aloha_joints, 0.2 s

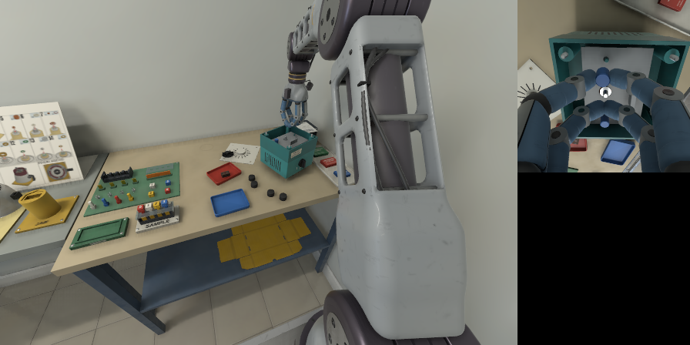R joints 17 38 69 0 73 141, 946 -194 188, 0 0 -100, -92 -38 0, 9, tips 18 -13 146, 18 12 146, -18 5 145, -18 -5 145. Torso joints 319. Base. Head -19 39. Camera 321 162 502, 74 -26 -63, -33 -94 0
[0.296, 0.664, 1.198, -0.001, 1.276, 2.455, 0.07, 0.018, -0.013, 0.146, 0.018, 0.012, 0.146, -0.018, 0.005, 0.145, -0.018, -0.005, 0.145, 0.319, 0.000, 0.000, 0.000, -0.334, 0.677]

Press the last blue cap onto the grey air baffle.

[0.299, 0.664, 1.198, -0.001, 1.276, 2.496, 0.00, 0.018, 0.003, 0.139, 0.018, -0.012, 0.134, -0.018, -0.016, 0.134, -0.018, 0.016, 0.134, 0.319, 0.000, 0.000, 0.000, -0.335, 0.677]
